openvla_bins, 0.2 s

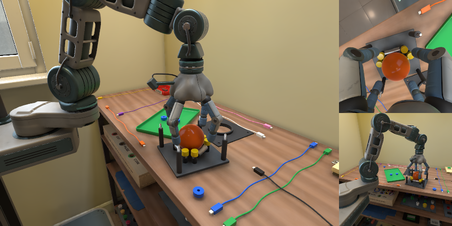R 58 45 560, 3 92 39, 64 -32 70, 106, tips 0 -63 158, 62 0 157, 0 62 157, -62 0 158. Base. Camera 345, -3 -92 -38

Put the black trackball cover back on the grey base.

132 107 126 128 131 129 169 128 128 128 128 128 128 128 128 128 128 128 128 128 128 128
